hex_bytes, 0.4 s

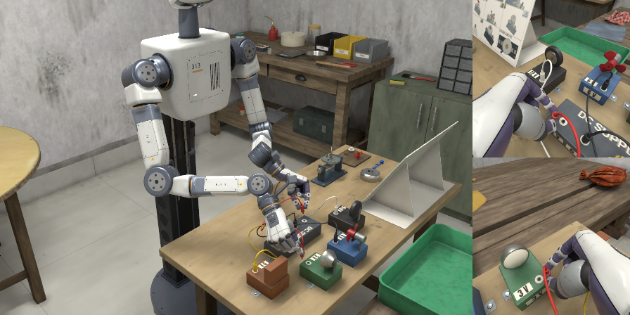R 174 844 1050, 61 79 -10, -16 0 -99, 0, tips 9 36 124, 17 56 126, 7 45 63, -10 43 56, -22 41 51. L 209 845 1285, 16 79 -60, -97 0 -25, 0, tips 8 -36 124, 16 -56 125, 7 -45 63, -10 -43 56, -22 -42 51. Base. Camera 937, -1 46 89, 100 2 0

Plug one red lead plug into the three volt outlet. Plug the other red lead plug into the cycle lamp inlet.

81E80282F800800800FEF7FC7DB8177F182D8108008008008027FD8128008008008137FA8367ED80D7F2FFF7FF82C80A7F37D681480180781580180380F80980080D800800800
